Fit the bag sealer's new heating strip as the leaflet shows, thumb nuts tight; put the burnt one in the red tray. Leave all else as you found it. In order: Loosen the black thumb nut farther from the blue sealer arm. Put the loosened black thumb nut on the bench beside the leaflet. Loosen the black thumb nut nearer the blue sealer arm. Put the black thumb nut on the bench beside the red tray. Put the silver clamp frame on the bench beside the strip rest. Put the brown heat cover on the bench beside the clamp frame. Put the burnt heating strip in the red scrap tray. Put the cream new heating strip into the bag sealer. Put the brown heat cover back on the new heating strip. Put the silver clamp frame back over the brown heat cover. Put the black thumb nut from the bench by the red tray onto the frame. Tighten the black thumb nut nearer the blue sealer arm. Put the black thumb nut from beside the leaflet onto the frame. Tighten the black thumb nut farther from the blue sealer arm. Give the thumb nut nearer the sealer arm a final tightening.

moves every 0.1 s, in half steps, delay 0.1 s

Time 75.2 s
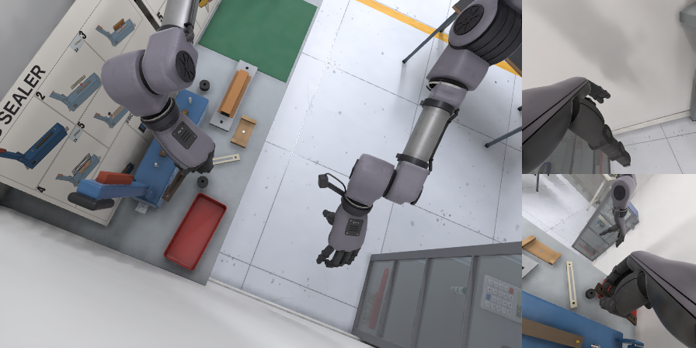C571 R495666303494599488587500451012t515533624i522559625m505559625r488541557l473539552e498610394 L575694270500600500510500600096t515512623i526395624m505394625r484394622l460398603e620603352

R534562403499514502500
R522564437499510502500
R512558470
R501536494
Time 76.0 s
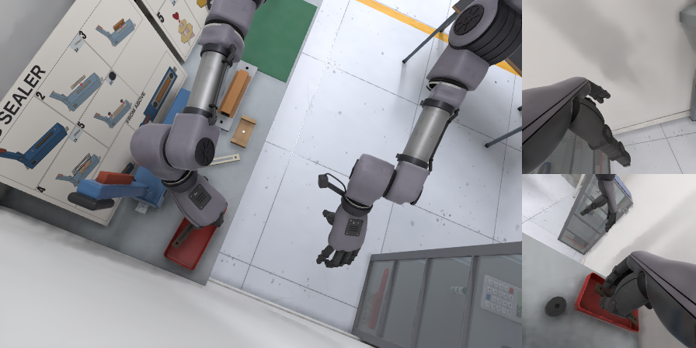C571 R502681282492599489582500443012t515533624i522560625m505559625r488542556l472539551e513608369 L575694270500600500510500600096t515512623i526395624m505394625r484394622l460398603e620603352

R500518500
R501522498
R498522499
R498518499
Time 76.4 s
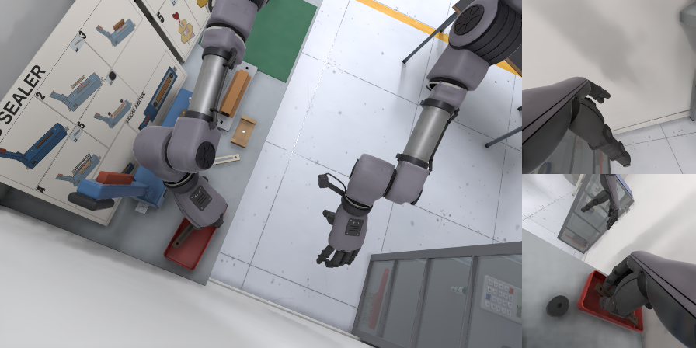C571 R502685282492599488581500442012t515533624i522560625m505559625r488542556l472539551e513608368 L575694270500600500510500600096t515512623i526395624m505394625r484394622l460398603e620603352

R500514500t500507498i500496499m500496498r500501500l500501500
R500510500t500502499i500499499m500498499
R500508500t500499500i500501500m500501500r500499500l500499500
Rr500499500l500499500
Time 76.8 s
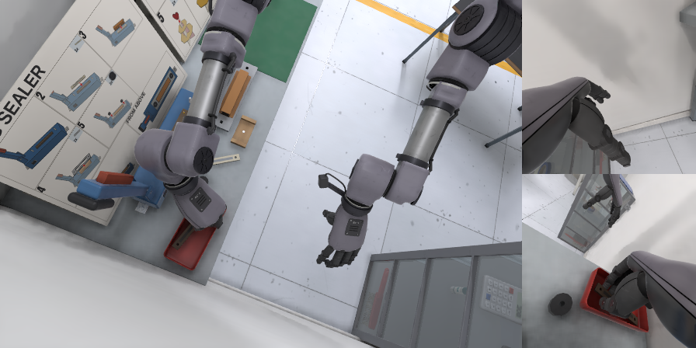C571 R502687282492599489581500442012t515532624i522560625m505559625r488543556l472540551e514607366 L575694270500600500510500600096t515512623i526395624m505394625r484394622l460398603e620603352

Ri500501500m500501500
Rt500499500i500501500m500501500
Ri500501500m500501500
Ri500501500
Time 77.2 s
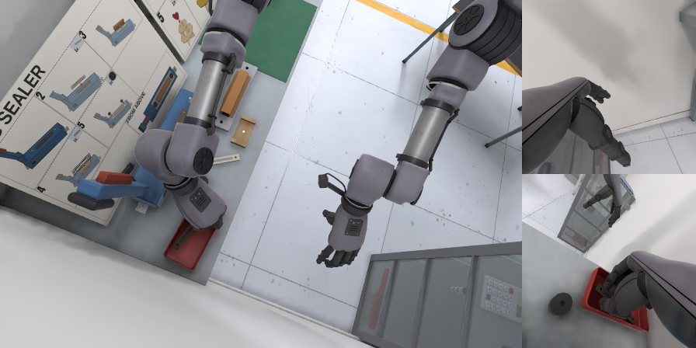C571 R502688282491599488581500442016t515531624i522561625m505561626r488542556l473539551e514607366 L575694270500600500510500600096t515512623i526395624m505394625r484394622l460398603e620603352

Ri500502500m500502500r500499502l500500502
Ri500502500m500503500r500499505l500499505
Rm500502500r500498506l500498505
R500498500r500499506l500499505
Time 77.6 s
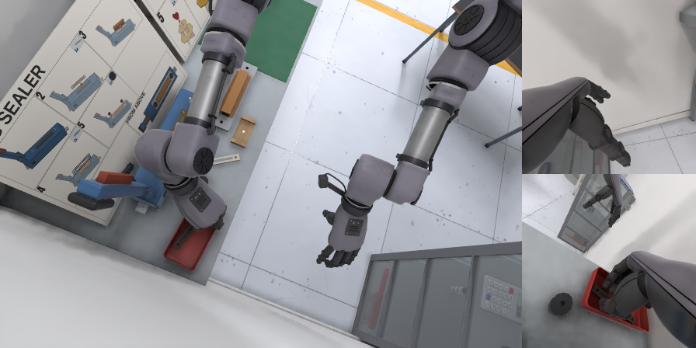C571 R502688282491599488581500442018t515530624i522563625m505563626r488541558l473539553e514607366 L575694270500600500510500600096t515512623i526395624m505394625r484394622l460398603e620603352

R500480500t500500501r500500505l500500504
R499462502500504500500
R499448506497520496500
R500444516493540492500r500500501
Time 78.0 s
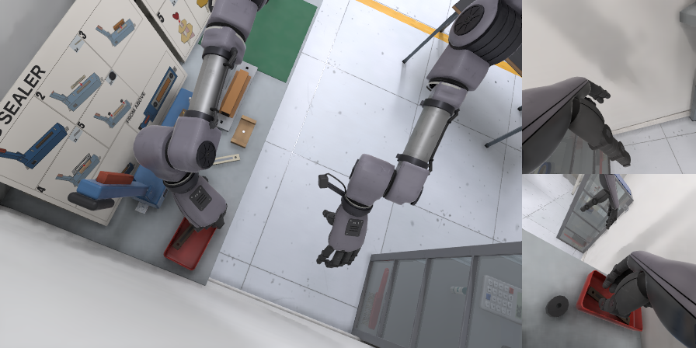C571 R502683282491599488580500440019t515530625i522564625m505564626r489540565l473538559e513608369 L575694270500600500510500600096t515512623i526395624m505394625r484394622l460398603e620603352

R504454534489560487500
R507472547487570486500
R509490543489564487500
R506498531490548488500
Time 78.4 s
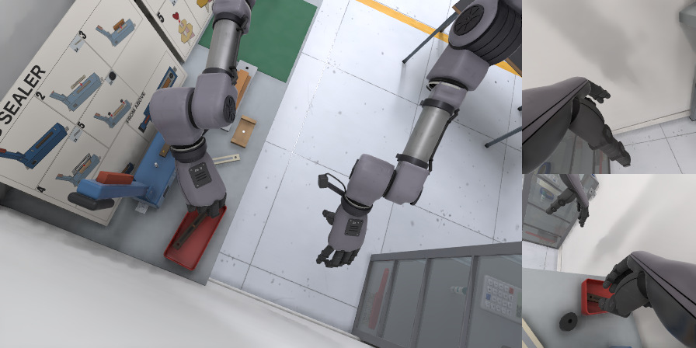C571 R502674289493599484549490413019t515530625i522564625m505564626r489540566l473538559e514616389 L575694270500600500510500600096t515512623i526395624m505394625r484394622l460398603e620603352

R501502514494526494500
hold
hold
hold
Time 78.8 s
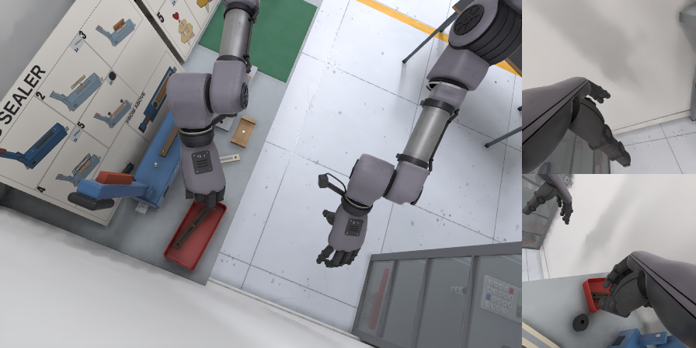C571 R503675292494598482534485407019t515530625i522564625m505564626r489540566l473538559e518618398 L575694270500600500510500600096t515512623i526395624m505394625r484394622l460398603e620603352

Rt500498500i500502501m500500499
Rt500490502i501512503m500493494
Rt500475502i503527503m500481476
Rt500465499i503535499m500482462
Rt500468496i503528496m500490461
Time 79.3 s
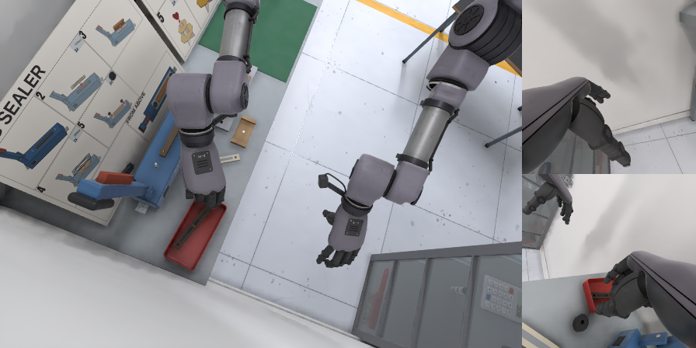C571 R503675292494598482534485407037t515514627i524583629m505549610r489540566l473538559e518618398 L575694270500600500510500600096t515512623i526395624m505394625r484394622l460398603e620603352

Rm500498473
Rm500500488
Rm500499495
hold
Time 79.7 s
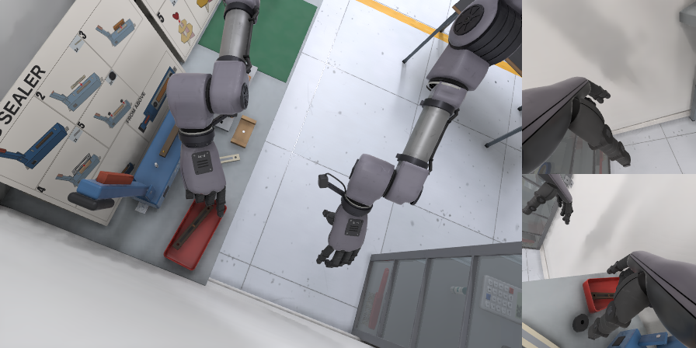C571 R503675292494598482534485407069t515489623i526602626m505544576r489540566l473538559e518618398 L575694270500600500510500600096t515512623i526395624m505394625r484394622l460398603e620603352

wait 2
R502500513501504498500t500508502i500499500
R504500527501508498500t500511502i499496500
R507504547501512498500t500514501i499493500
R508506561502516496500t500512496i499494499
